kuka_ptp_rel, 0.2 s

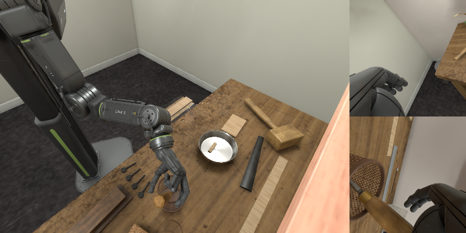R joints 10 13 43 89 -47 -61 -17, 327 -670 1055, -58 -63 -52, 75 -67 -1, 61, tips 13 2 105, 20 76 106, 6 77 105, -8 35 53, -18 33 49. L joints 155 12 -116 100 115 -68 77, 440 -25 1468, 0 0 -100, -100 0 0, 81, tips 13 10 103, 18 -89 104, 3 -90 105, -11 -90 102, -24 -88 86. Torso joints 938. Camera 298 -830 1518, 22 65 -73, 95 -31 1

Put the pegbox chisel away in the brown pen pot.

R: PTP_REL {A1 -0.06, A2 -0.09, A3 -0.01, A4 0.31, A5 0.05, A6 -0.16, A7 -0.16}
R: GRIP(62.0)
R: SET_ring({ring_x 0.0, ring_y -0.1, ring_z 1.1})
